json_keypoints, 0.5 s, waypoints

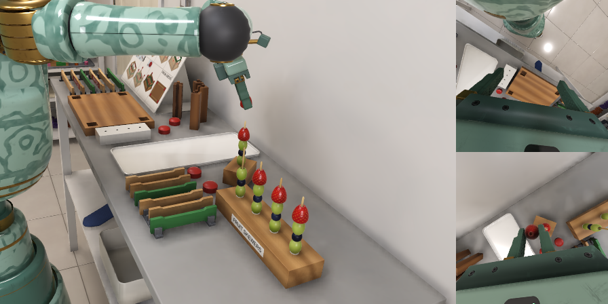R 517 -338 201, 31 -24 -92, -62 -79 0, 26. L 256 138 282, 0 0 -100, 0 100 0, 110. Base. Camera -282 -969 548, 69 58 -43, 67 -74 8
{"right": {"points": [480.5, -310.1, 312.0, 531.6, -320.2, 201.5, 503.0, -356.7, 201.3]}, "left": {"points": [255.9, 138.3, 402.1, 255.6, 203.2, 282.0, 255.6, 73.2, 282.2]}, "base": [0.0, 0.0, 0.000]}

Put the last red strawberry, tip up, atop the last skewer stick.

{"right": {"points": [319.6, -413.8, 305.2, 370.1, -409.7, 194.2, 355.3, -451.3, 194.7]}, "left": {"points": [255.4, 137.9, 402.2, 255.4, 202.9, 282.2, 255.4, 72.9, 282.2]}, "base": [-0.1, 0.1, 0.000]}
